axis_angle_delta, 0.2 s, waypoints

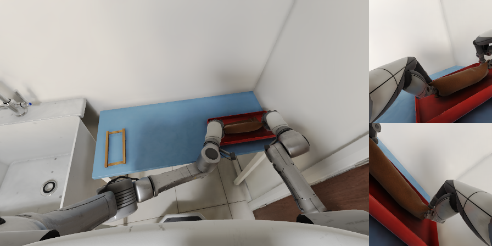R 582 -421 51, 49 -16 -86, 86 21 46, 0, tips 16 36 136, 18 53 135, 7 48 68, -11 47 60. L 558 -210 50, 50 -42 -76, -83 0 -55, 0, tips 17 -39 135, 19 -55 135, 7 -49 67, -11 -47 60. Base. Head -3 56. Camera 124 -6 755, 56 -3 -83, -5 -100 0

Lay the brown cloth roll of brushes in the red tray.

right position: 0.8 0.2 -1.4; rotation: -0.10 0.97 -0.24 15.8; gripper: 0.1; thumb: 0.3 2.1 -0.6; index: 0.3 -1.6 -0.7; middle: 0.0 0.0 0.1; ring: 0.0 0.0 0.0
left position: 1.0 0.1 -1.4; rotation: 0.23 0.91 -0.36 16.0; thumb: 0.3 -2.0 -0.7; index: 0.3 1.8 -0.7; middle: 0.0 0.1 0.1; ring: 0.0 0.0 0.0
base: 0.0 0.0 0.0
head: 0.1 -0.1
